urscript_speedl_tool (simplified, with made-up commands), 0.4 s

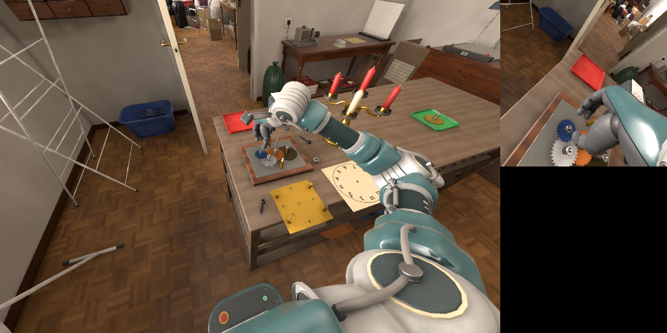R 41 397 446, -1 100 0, -35 0 94, 29, tips 15 25 124, 23 68 126, 6 69 125, -10 40 66, -21 39 60. Base. Head -20 50. Camera 1354, 0 77 64, 100 0 0

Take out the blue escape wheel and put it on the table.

speedl(in_tool([0.000, 0.000, 0.028, 0.00, 0.00, 0.00]), a=5)
rq_move(179)
set_thumb([0.000, 0.000, 0.000])
set_index([0.000, 0.000, 0.000])
set_middle([0.000, 0.000, 0.000])
set_ring([0.000, 0.000, 0.000])
set_little([0.000, 0.000, 0.000])
set_base([0.000, 0.000, 0.000])
set_head([0.00, 0.00])
